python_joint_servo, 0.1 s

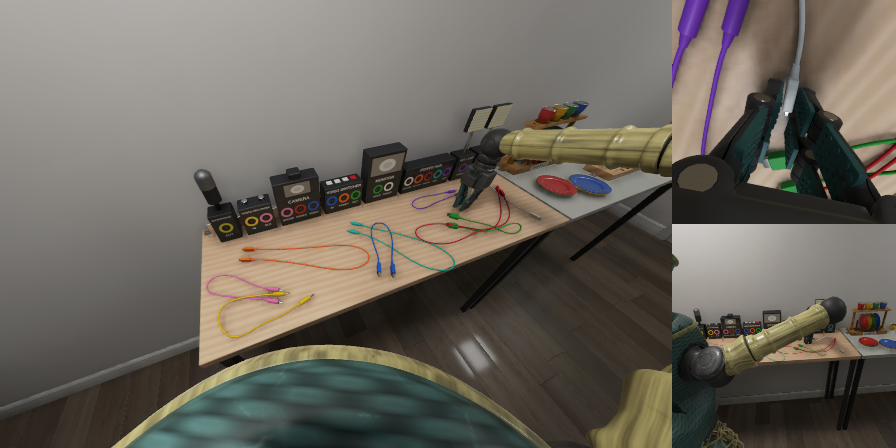R joints 120 48 42 87 -63 -68 76, 806 -416 863, -5 6 -100, -79 -62 0, 14. Torso joints 561. Base. Head 5 46. Camera 131 5 1411, 70 6 -72, 8 -100 0
arm.servo_j([2.093, 0.845, 0.725, 1.521, -1.098, -1.195, 1.324])
arm.gripper.move(0.014)
torso.move(0.561)
base.move(0.000, 0.000, 0.000)
head.move(0.079, 0.798)

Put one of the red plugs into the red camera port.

arm.servo_j([2.106, 0.847, 0.723, 1.523, -1.093, -1.204, 1.322])
